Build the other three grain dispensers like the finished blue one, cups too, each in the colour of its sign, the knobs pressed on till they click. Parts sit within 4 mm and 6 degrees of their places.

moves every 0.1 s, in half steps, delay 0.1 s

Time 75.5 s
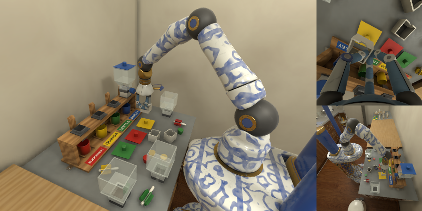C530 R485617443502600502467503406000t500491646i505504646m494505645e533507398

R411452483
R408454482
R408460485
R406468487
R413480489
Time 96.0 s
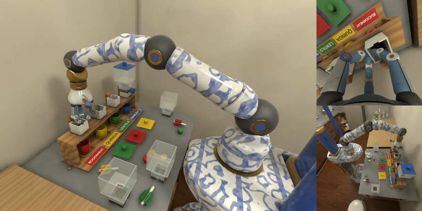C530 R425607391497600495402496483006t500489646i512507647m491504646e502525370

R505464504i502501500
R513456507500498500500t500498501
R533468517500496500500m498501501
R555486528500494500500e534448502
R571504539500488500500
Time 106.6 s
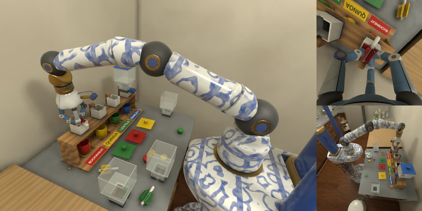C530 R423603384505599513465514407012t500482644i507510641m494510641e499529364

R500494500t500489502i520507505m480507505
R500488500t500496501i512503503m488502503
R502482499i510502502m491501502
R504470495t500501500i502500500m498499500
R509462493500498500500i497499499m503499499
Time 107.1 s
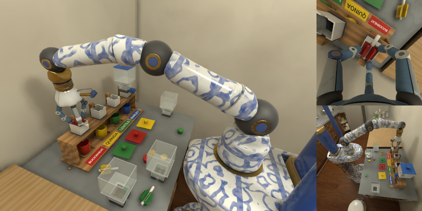C530 R423600384505599513465514407049t500469647i529516647m471516648e500528364

R529474485499494498500i496498499
R550496476497490500500
R562522470494482499500i498499500
R567544466492474499500t500501500m501500500
R563562464492468499500
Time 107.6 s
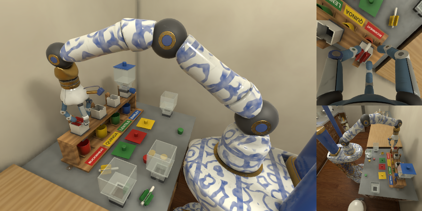C530 R433597378504599511473512404045t500470647i526515647m473515647e508513362

R556574462492466499500
R549580459492466499500
R547580459490466500500
R542574460490468500500
R536566465493472501500t500499500i501501500
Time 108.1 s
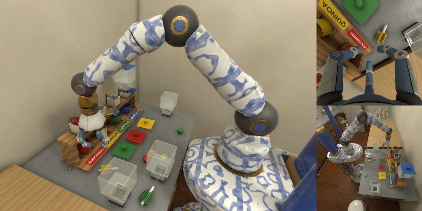C530 R447618367501600504505504400043t500471647i526514647m474515647e513507364

R530560470496480501500m499500500
R524550476496486501500
R515536483
R507526492
R503512498500500500500
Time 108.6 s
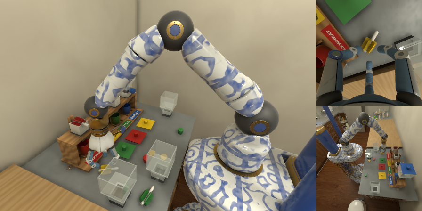C530 R455633359500600500522499402045t500470647i527515647m473515647e510511365

hold
hold
R500500500
R500502500
R500510500
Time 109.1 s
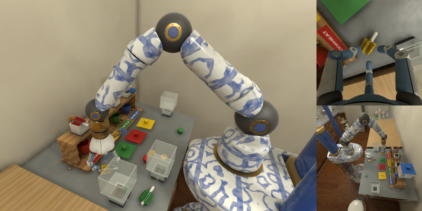C530 R455635359500600500522499402045t500470647i527515647m473515647e510511364

R500518497
R500526497
R500530500t500504500i497499500m503499500
R500524500t500509500i492496500m508496500
R500516500t500512500i489494500m511494500
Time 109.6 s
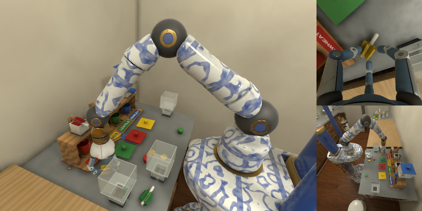C530 R455641358500600499522499402042t500472647i525515647m475515647e507515364

Rt500504498i495497498m505497498
Rt500513493i484490491m517490491
Rt500523487i473484481m527484481
Rt500528483i469481475m531481475
Ri476483479m524482479
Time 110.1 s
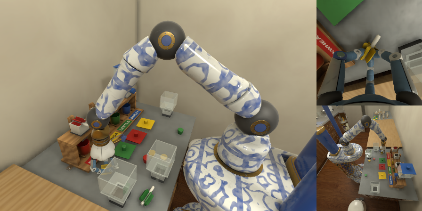C530 R455642358500600500522499402011t500482644i507509641m494509641e506516364

R501498502t500527484i479482481m521482481
R501488502
R500476500
R499456508
R496438521
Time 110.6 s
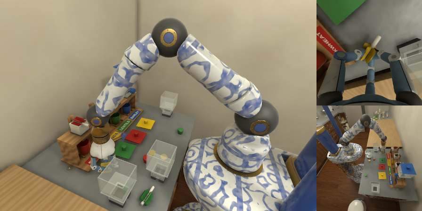C530 R455639359500600500522500402010t500483644i506509640m495509640e507515364

R492426539502510499500
R488422560503520498500
R484422571506528498500
R479422574509534498500
R475424572509536498500
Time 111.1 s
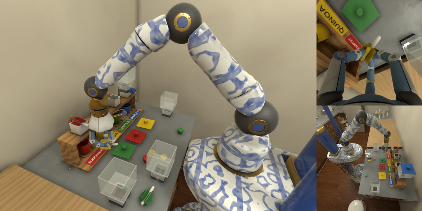C530 R452618374501600503505503400010t500483644i506509640m495509640e515506368

R472426575509536498500
R466430577507534499500
R460436576508534501500
R456446580508528501500
R451458581506520501500
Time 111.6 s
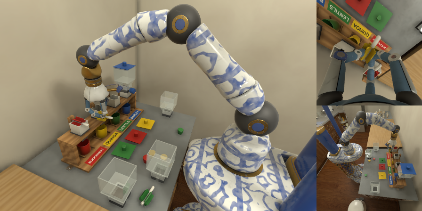C530 R443598395504599509472510404010t500483644i506509640m495509640e516507371

R454478578504510499500
R460496569
R473508546
R485514527
R494510512
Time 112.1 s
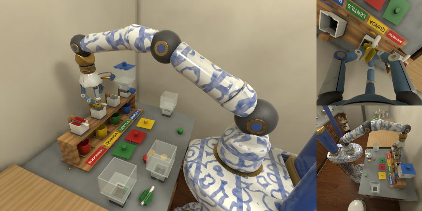C530 R433595412505599511466512407010t500483644i506509640m494509640e507523378

hold
hold
hold
R499502498501502502500
R500506500504502502500
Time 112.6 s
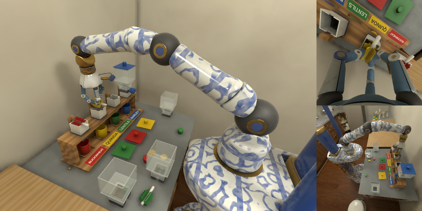C530 R433596413505599512466512407010t500483644i506509640m494509640e506525379

R503510500505504504500
R503510500
R500510500
R498510501
R500510500
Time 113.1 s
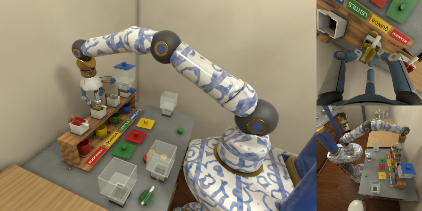C530 R433599413503599514464514408010t500483644i506509640m494509640e506523378

R502508499
R500508500
R500510500
R500510500
R500510500
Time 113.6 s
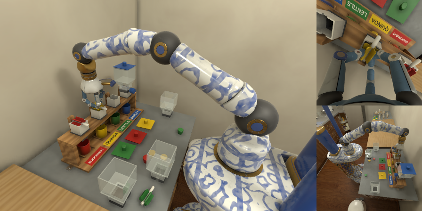C530 R433602413503599514464514408010t500483644i506509640m494509640e506524378

R500510500
R500510500
R500508500
R500506500
R500500500
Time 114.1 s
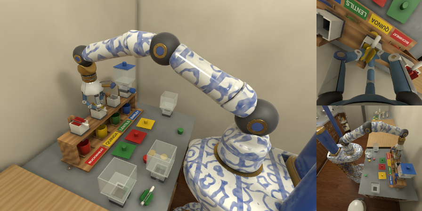C530 R433604413503599514464514408010t500483644i506509640m494509640e506524378

hold
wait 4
R500498500t500524486i481485484m519485484
Rt500512494i493492495m507492495
R500496500t500495501i511503504m489503504
R500494500t500488503i519507506m481507506
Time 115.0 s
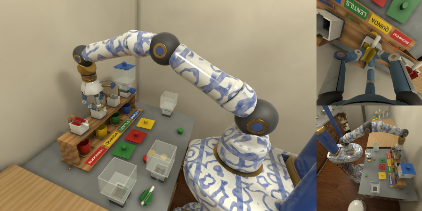C530 R433604413503599514464514408010t500483644i506509641m494509641e506524378

R500494500t500487503i521508506m479508506
R500494500i518506504m484505504
R500488500t500498500i514504502m488502502
R500480497i511503502m491501501
R505464494i504501501m499500500
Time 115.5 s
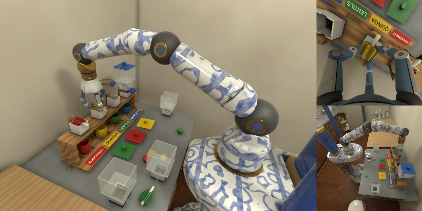C530 R433601413503599514464514408047t500469647i528516647m473516647e506524378

R511452489502502499500i496499500m503499500
R532456476500510500500i493498499m504499500
R552470462500520503500m503499500
R563484457501528504500
R561494458501534504500
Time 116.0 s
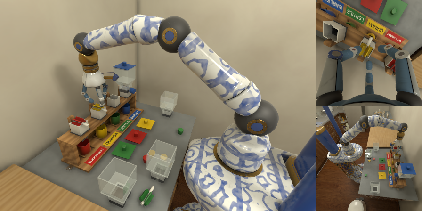C530 R439591408503599514456514411045t500470647i527516647m473515647e513511374

R557502463500536503500
R556506464500536503500
R555508463501536504500
R554508466501538504500
R554508466500538503500
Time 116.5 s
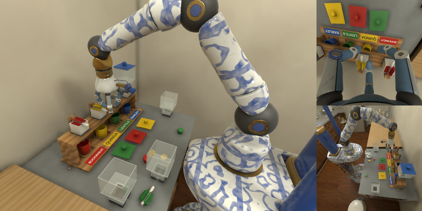C530 R455592397503599514429512431044t500470647i526515647m474515647e525497366

R554510466500536503500
R553512464501536504500
R553514464501536504500t500497500i502501500m498501500
R554514466500536503500t500495500i504502500m496502500
R554514466501538502500t500498500i502501500m498501500
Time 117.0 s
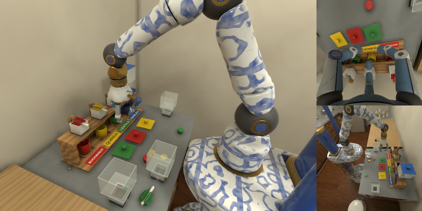C530 R470595387503599514408509461045t500469647i526515647m474515647e534489359

R554512466502538503500t500494500i505503500m495503500
R554512466501536504500t500498500i502501500m498502500
R554514466500536503500t500493500i506504500m494504500
R553514467500536503500t500499500i502501500m498501500
R553514464501536504500t500494500i506503500m494503500
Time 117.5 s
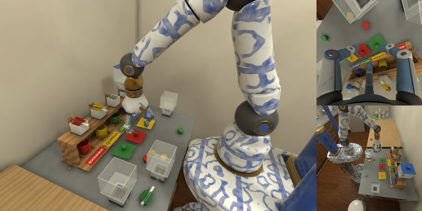C530 R486599377504599514400505496058t500463647i532518647m468518647e543484353

R555512463501536504500t500498500i502501500m498501500
R556512464501536504500t500493500i506504500m494504500
R557512463500532503500t500498500i502501500m498501500
R557512463501524502500t500494500i506503500m494503500
R552512465500516500500t500490500i509505500m491505500
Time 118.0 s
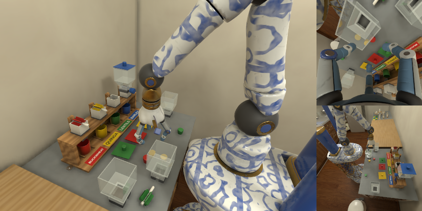C530 R501603367504599513404500529072t500456647i538522647m462522647e553481350

R538508473500508500500t500485500i513508500m487508500
R525504483500504500500t500484500i515509500m485509500
R514502492m489506499
hold
hold
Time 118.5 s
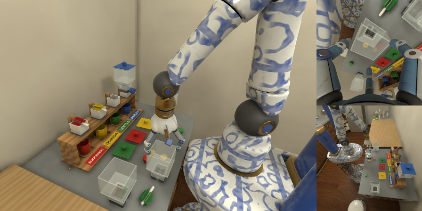C530 R511605361505599514407499537109t500437647i554531647m446531647e559479349

hold
R500510500
R499524498497500500500
R498536497
R500542500
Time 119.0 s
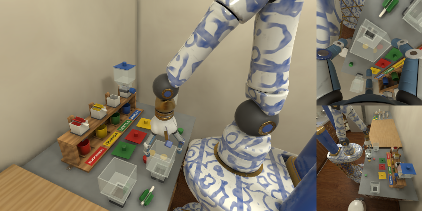C530 R511607360505599513407500537114t500436647i556533647m444532646e556480349

R500542500
R500538500t500504500i499499500m503499500
R500528500t500510500i494496500m508496500
R500516500t500512500i491494500m511494500
R500508500i490495500m504497501
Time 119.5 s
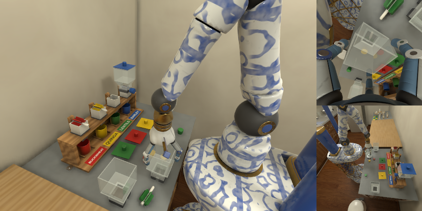C530 R510618360505599512407501537107t500440647i554531647m447531646e544484347

Rt500501500i501501500m499501500
Rt500505500i484492500m518491500
Rt500519498i468482495m537481493
Rt500531494i455475487m548474485
Ri455477487m546476486
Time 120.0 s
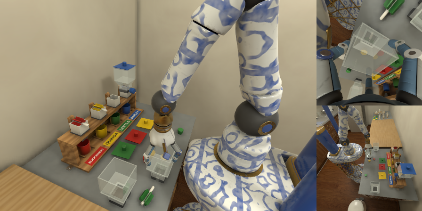C530 R510619360505599512407500537097t500446647i551527647m450527647e543484347

Ri455479487
R500498500
R500490500
R498476501i455479487
R490460503500496500500
R478448504500494500500
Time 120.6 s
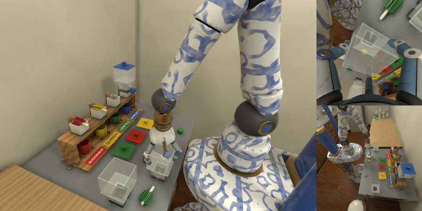C530 R510617360505599512407500537095t500447646i551526647m451527646e546483348

R461440508500486500500
R446436512499476498500
R441442515497468500500
R441452515497464500500
R443456514497464500500
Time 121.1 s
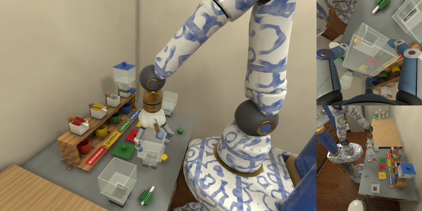C530 R499601363503599512402501519095t500447646i551526647m451527646e554480350

R441458512498464501500i454480487m545477486
R443460514498464501500
R443460514498464501500
R441460515498462501500
R439462516498462501500
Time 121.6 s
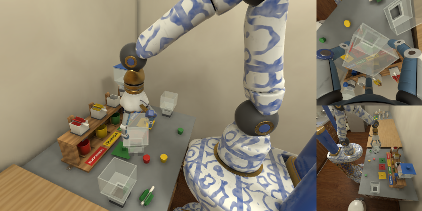C530 R482589367499600510401501484095t500447646i550527647m450527646e550481351

R439464516498464501500
R439466516500464503500
R439464516500462503500
R439464516501464502500
R439468516501464502500
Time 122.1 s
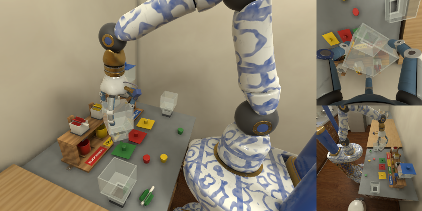C530 R465579371495600507414500450095t500447646i550527647m450527646e542485354

R438470518500462503500
R436470519500464503500
R438470518502464503500i454481487m546478486
R438472518502464503500
R436474519502464503500
